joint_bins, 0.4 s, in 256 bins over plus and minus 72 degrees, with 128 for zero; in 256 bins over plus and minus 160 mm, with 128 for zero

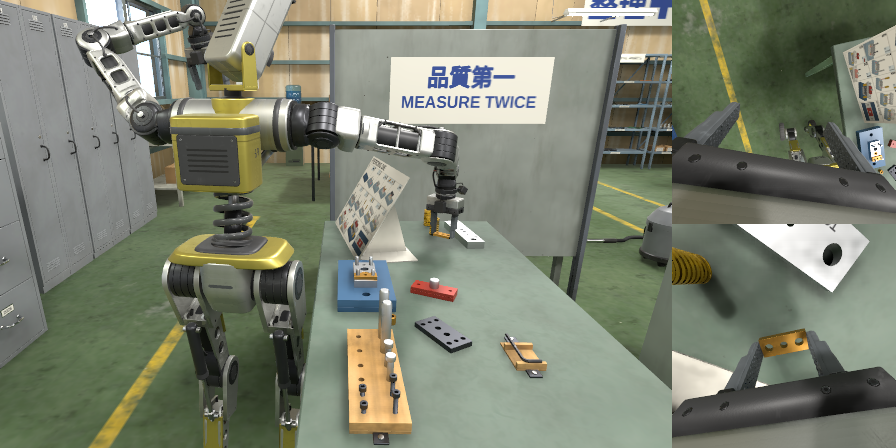R joints 54 73 -74 67 -93 69 25, 406 -555 56, 0 -1 -100, -53 -85 0, 58. L joints 153 47 -113 99 -54 94 32, 395 210 520, 28 -9 -96, -30 -96 0, 110. Torso joints 472. Base. Camera -985 -413 509, 94 15 -30, 16 -99 0

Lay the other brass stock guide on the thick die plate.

131 131 130 132 127 133 129 110 128 128 128 128 128 128 128 255 128 128 128 128
